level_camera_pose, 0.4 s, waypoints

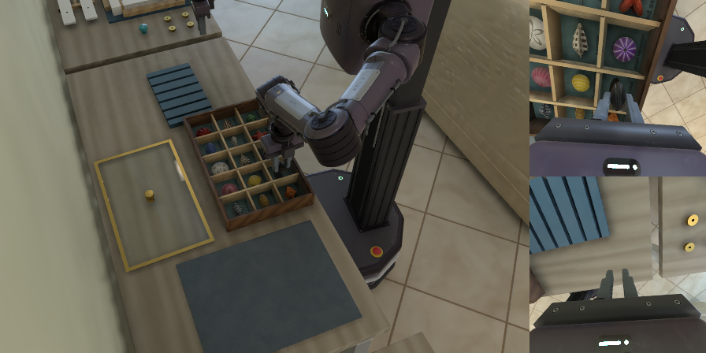R -204 1066 1464, 0 100 0, -28 0 96, 16. L 51 1143 943, 0 100 -1, 90 0 44, 27. Base. Camera 1198, 0 79 62, 100 0 0
R449766616500600500472500596016 L513786486500600499590500544027 B500500500

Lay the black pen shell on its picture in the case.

L513792485500600500590500544024
